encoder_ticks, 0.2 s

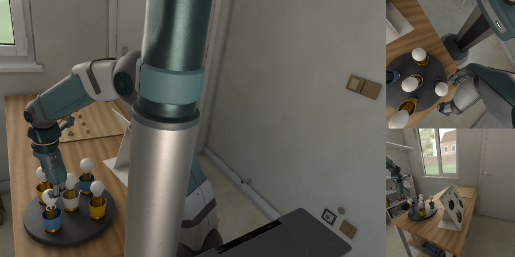R joints -24 22 104 55 -170, 528 183 228, 58 14 -80, -78 -19 -60, 55, tips 15 12 124, 21 82 125, 4 82 125. Torso joints 614. Base. Camera -235 280 796, 71 -55 -44, -55 -82 14
1778,2298,3227,2668,118,55,15,12,124,21,82,125,4,82,125,614,0,0,2048

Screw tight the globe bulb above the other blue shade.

1779,2317,3238,2638,111,48,15,15,124,21,80,125,5,81,125,614,0,0,2048
